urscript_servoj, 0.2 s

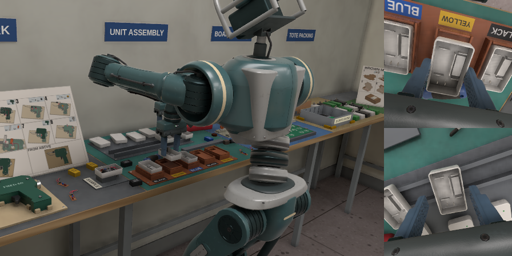R joints 87 20 -103 72 -88 76 -122, 544 -101 76, 0 0 -100, 11 99 0, 61. L joints 95 24 -113 120 -97 70 -84, 331 58 76, 0 0 -100, 0 100 0, 49. Torso joints 379. Base. Camera -705 987 618, 67 -67 -30, -68 -73 9
servoj([1.5203, 0.3502, -1.7921, 1.2495, -1.5409, 1.3272, -2.1329]) # right
rq_move(114) # right
servoj([1.6517, 0.4231, -1.9694, 2.0881, -1.6904, 1.2162, -1.4739]) # left
rq_move(142) # left
set_torso([0.379])
set_base([0.000, 0.000, 0.0000])

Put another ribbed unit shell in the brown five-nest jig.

servoj([1.5141, 0.3451, -1.7939, 1.2371, -1.5441, 1.3213, -2.1390]) # right
servoj([1.6479, 0.4227, -1.9717, 2.0858, -1.6946, 1.2139, -1.4739]) # left
rq_move(155) # left
set_base([0.000, 0.000, 0.0001])
